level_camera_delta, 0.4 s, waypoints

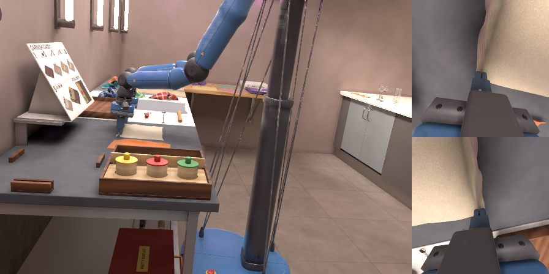R -357 415 1707, -9 100 -1, -99 -9 -11, 2. L -334 414 1498, -9 100 -1, 99 10 11, 2. Base. Camera 1286, 3 26 97, 99 -10 0

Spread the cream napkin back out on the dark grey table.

R502504500501500492501 L502504500501500492501 B500500500
